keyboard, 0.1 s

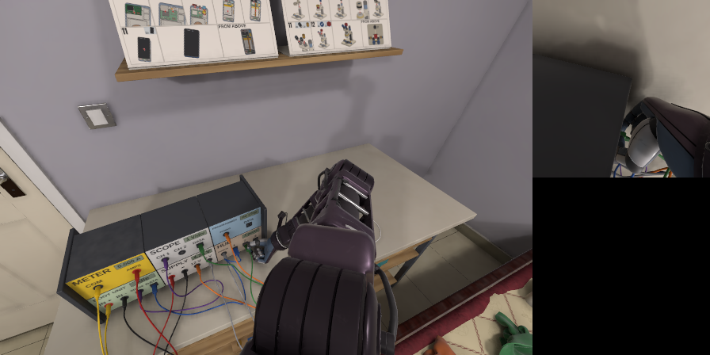R -69 661 420, -99 12 2, 11 99 -9, 0, tips 13 29 90, 16 46 92, 6 38 53, -8 36 47, -19 35 43. Base. Head -66 39. Camera 1503, 0 63 78, 100 0 0

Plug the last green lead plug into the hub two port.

> w1 k1 x1
